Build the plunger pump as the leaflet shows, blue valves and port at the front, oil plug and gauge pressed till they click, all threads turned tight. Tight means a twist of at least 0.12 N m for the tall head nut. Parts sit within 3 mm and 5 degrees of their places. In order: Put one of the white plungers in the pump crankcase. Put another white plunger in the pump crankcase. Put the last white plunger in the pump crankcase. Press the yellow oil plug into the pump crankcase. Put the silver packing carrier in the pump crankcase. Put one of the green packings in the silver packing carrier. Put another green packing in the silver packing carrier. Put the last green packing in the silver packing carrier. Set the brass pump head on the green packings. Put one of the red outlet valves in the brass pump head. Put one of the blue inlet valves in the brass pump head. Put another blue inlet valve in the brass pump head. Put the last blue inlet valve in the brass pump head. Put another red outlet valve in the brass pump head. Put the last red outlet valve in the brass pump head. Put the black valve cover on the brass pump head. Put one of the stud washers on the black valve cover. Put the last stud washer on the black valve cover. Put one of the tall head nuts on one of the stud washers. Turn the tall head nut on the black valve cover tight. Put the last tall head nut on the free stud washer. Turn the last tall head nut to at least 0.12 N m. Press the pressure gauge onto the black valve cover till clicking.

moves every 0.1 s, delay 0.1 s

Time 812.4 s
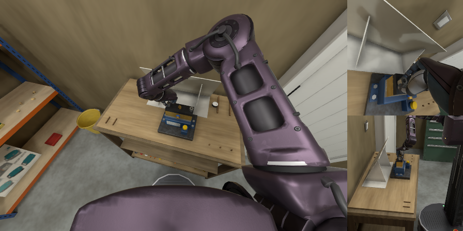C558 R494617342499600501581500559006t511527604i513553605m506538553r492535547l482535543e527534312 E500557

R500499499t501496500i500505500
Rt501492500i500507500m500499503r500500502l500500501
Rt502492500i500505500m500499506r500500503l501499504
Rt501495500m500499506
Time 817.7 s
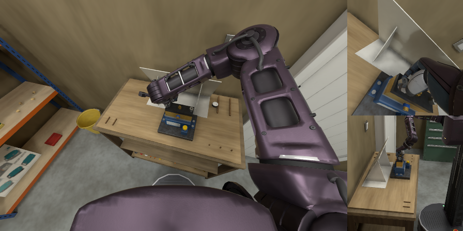C558 R494617342499600499546501589005t513527604i513552605m505538553r491535547l482535543e544539314 E500557

R500499498500542499500t500504499i501495499e458491493
R499499498500520500500t500500499i500501500r500499500
Rt500498500i499503500
R500499498500500500500t500496500i499504500
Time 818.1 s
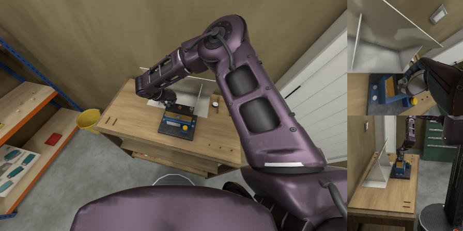C558 R494617342499600500583501556007t513526604i513554606m505538552r492535547l482535543e527534312 E500557

Rt500492501i500508500m500500502r500500501l500499501
Ri500506500m500499506r500499505l500498505
Rm500500505l500499504
Rm500500505
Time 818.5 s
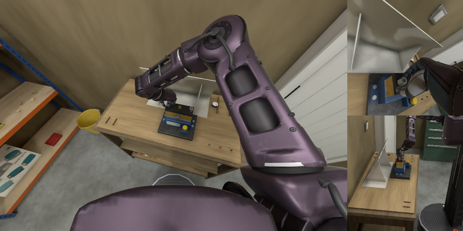C558 R493617342500600500582500557018t513518605i513561606m505537557r492534551l482533546e527534312 E500557

Rm500500505r500500502l500500501
Rm500499503l500500501
R500500499500485500500m500500502r500500502e513500502
R500500499500464500500m500500501l501500501e527497503
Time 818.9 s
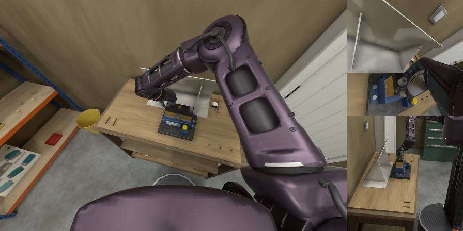C558 R493617342500600500581500558019t513518605i513561606m505536561r492534553l481534548e527534312 E500557

R501500498500451500500r500500502l501500501
R501499498500447500500l501499502e540495501
R500499498500447501500l500500501e553510502
R499500498500447501500l500500501
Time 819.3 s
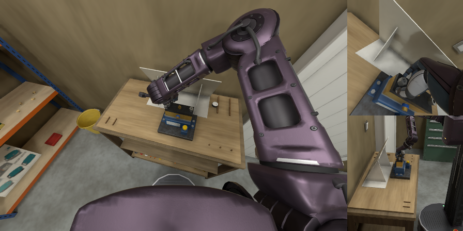C558 R494617342500600499526500597019t513518605i513561606m505536562r492534555l482533549e539532313 E500557

R500500499501447501500
R500500499500446500500e542506493
R499499499500446500500e538507492
R500500499499447501500
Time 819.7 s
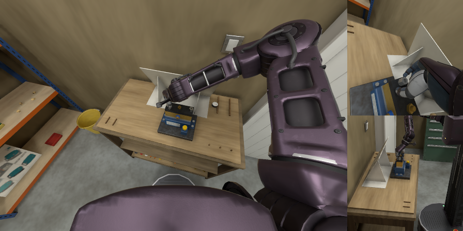C558 R494617342501600499452501588019t513518605i513561606m505536562r492534555l482533550e559536312 E500557

R500500500500458501500e498482496
R498498501501473502500
R498500498499483501500e478478499
R499499500500488500500e473477498
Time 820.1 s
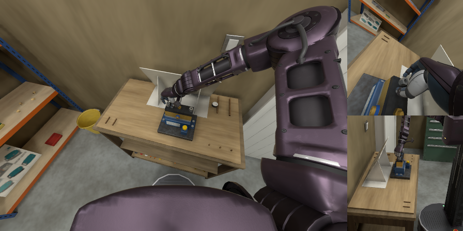C558 R494617341500600500415500552019t513518605i513561606m505536562r492534555l482533550e561531310 E500557

R499498502
hold
R500500499500500500500
hold
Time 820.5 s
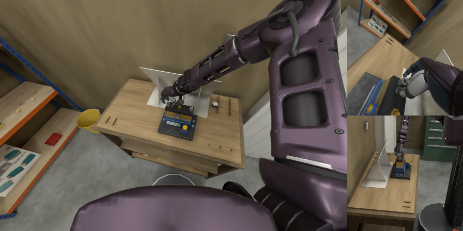C558 R494617342500600500411500545019t513518605i513561606m505536562r492534555l482533550e554525309 E500557

Rt500504500i500495500
Rt500505500i500494500
Rt500505500i500494500
R499499499t499505500i500494500
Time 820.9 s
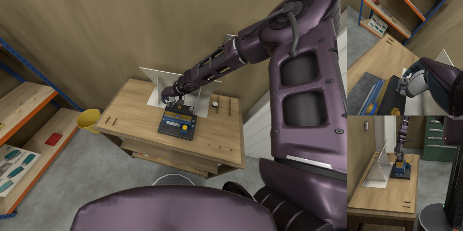C558 R494617342500600500411500545012t513522605i513556606m505536562r492534555l482533550e554525309 E500557

Rt499504500i500494500
Rt500504500i501493500
Rt500505500i500498499
Rt500501500i500495499
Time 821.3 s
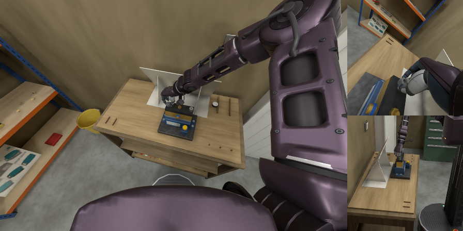C558 R494617342500600500411500545006t512526605i513553607m505536562r492534555l482533550e554525309 E500557

Rt501506498i501490497
Rt501510497i502485496m500500497r500500497l500500498
Rt501513495i503483494
R499501496499504500500m500500497l501500498e514512502
R499501497499511500500m500500497r500500498l501501498e529526502
R500499499500516500500t503512497r500500498
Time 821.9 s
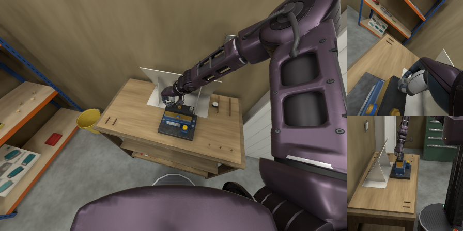C558 R494617342500600499411500546005t511527604i513551606m505537559r492534553l482533548e556526309 E500557

R501499500501517500500t504512497i502485495m500500497r500500498l500500498
R500499499501517500500
R500499499500517500500m500500498r500500498l500500498
R500499499500517500500m500500498r500500498
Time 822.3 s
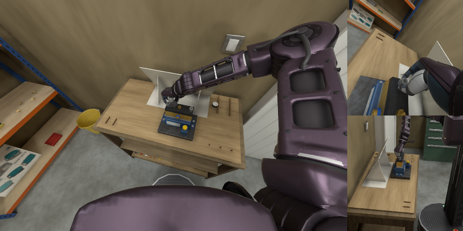C558 R494617342500600500424500565005t512527604i513552606m505537556r492534550l482534546e566537310 E500557

R500500498500527500500
R500500498500543500500e489515506
R500499498500554500500m500501498r500501499l500501499e470510510
R499499499500558499500e456502511
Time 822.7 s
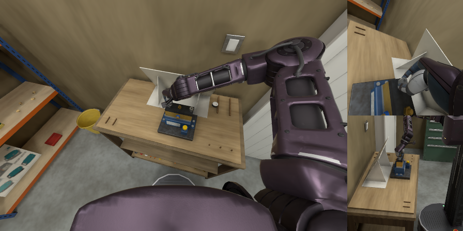C558 R494617342499600499455501589004t513528604i513552606m505537554r492534549l482534544e565543311 E500557

R499500498500559499500e445491509
R499500498500559499500e437478503
R500500499500559499500t500511496i503484494r499501499e434474497
R500499499501559499500i503485495e438482493
